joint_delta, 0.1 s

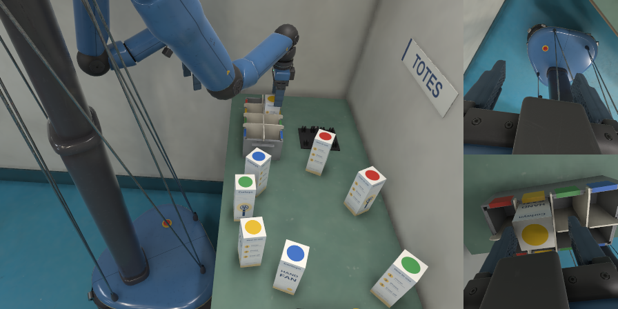R joints -26 28 71 0 -98 54, 547 16 177, 0 0 -100, -47 -88 0, 74. L joints 0 -21 132 0 -111 0, 295 215 199, 0 0 -100, 0 -100 0, 94. Torso joints 831. Base. Camera -41 -747 806, 34 63 -70, 89 -45 3

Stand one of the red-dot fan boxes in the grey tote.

R548491529500481357500 L499500500500500501500 B500500500
